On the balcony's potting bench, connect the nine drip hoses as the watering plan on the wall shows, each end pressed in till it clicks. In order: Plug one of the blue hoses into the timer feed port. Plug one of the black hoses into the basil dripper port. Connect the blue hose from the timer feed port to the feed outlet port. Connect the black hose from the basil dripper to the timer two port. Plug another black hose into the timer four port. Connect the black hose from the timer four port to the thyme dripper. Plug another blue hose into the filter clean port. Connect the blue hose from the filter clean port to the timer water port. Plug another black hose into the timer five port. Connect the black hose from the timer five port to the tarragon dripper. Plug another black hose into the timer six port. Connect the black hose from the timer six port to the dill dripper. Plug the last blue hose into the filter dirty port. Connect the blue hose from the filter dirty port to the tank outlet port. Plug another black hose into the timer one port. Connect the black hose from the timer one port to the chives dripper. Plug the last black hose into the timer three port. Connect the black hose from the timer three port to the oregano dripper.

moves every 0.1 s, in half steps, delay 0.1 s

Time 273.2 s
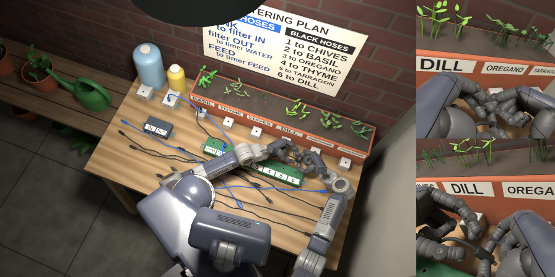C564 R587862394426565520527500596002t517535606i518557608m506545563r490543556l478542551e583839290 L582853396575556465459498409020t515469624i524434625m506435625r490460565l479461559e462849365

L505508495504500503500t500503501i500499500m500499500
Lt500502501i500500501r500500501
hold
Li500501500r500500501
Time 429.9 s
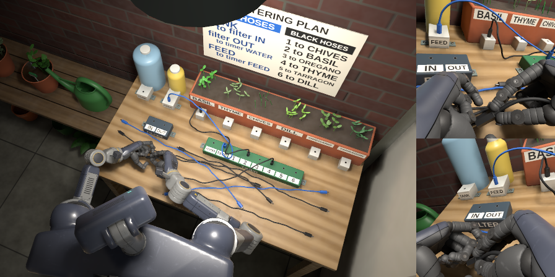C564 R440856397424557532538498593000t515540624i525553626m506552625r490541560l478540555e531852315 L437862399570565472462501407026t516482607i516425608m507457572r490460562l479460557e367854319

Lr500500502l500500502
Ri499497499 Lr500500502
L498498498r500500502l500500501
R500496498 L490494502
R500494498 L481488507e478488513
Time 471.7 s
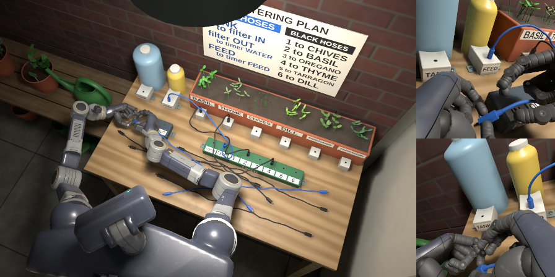C564 R421850440425552542550502587028t515525625i524568625m507568625r490540566l479539559e514831357 L416862443567562459449500414001t518465606i518443608m507455563r490458556l478458551e364829365

hold
Rl500500501
hold
R502504498t500503499m499499499
R500514498500498502500t501507499i500498500m499497499r500500499l501500499
R498522500501496504500t500502500i500501500m500499500r500500501l501499500e502502498
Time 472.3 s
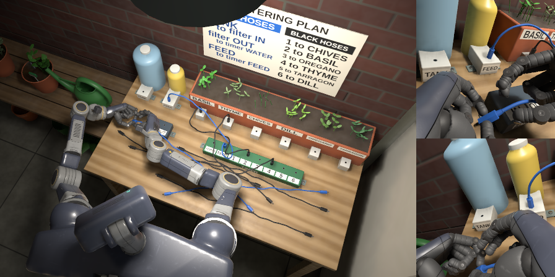C564 R421851440425551541549502587024t515528624i524568625m506567625r490540566l479540560e513832356 L416862443567562459448500414001t518465606i518443608m507455563r490458556l478458551e364829365

R500524500501496504500t500504499i500498500m500498500r500500499l500500499e502502498
R500522502499496504500t499499500i500498500r500500501l500500501e499506496
R498522500499496504500t500502500i500498500m500499500r500501500l500500499
R500516500t501506499i500497499m500497499r500501498l500500498
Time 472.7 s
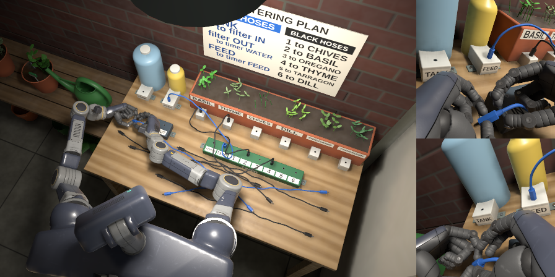C564 R420856440422549539546504588020t515530624i524566625m506565625r490540566l479539559e514833356 L416862443567562460449500414001t518465606i518443608m507455563r490458556l478458551e364829365

Rt500500501i500499500m500500501r500500501l501500500
Rt500497501l500500501
Rm500501501
hold
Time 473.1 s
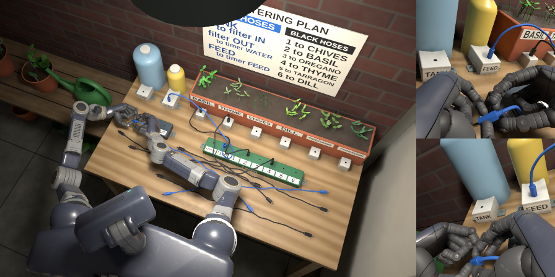C564 R420857440422549539546504589019t515530624i524565625m506565626r490540566l479539559e514834355 L416862443567562460449500414001t518465606i518443608m507455563r490458556l478458551e364829365

hold
hold
hold
Li501507496r500499499
hold
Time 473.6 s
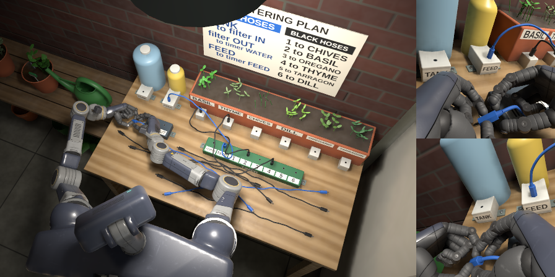C564 R420857440422549539546504589021t515529625i524565625m506565626r490540566l478539559e514834355 L416862443567562460449500414001t518465606i518443608m507455563r490458556l478458551e364829365

hold
hold
Rr500501501
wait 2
R500502498
